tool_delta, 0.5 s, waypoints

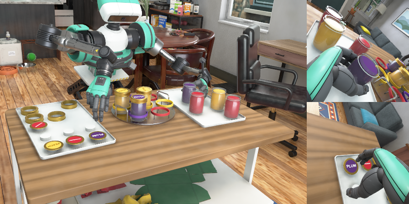R -159 492 1084, -1 100 0, -17 0 -99, 73, tips 15 3 125, 24 91 125, 6 91 125, -10 40 67, -22 39 60. L 204 523 1449, -81 25 -54, -55 0 83, 62, tips 15 -6 124, 21 -83 126, 4 -84 126, -13 -83 122, -27 -80 109. Base. Camera 580, 2 37 93, 100 -6 0

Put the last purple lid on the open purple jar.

R497548525499501503500t500499500m500500500r500500500l500500500 L500500499500500500482t503455489i499521496m501513497r500504499l500500500 B500500500
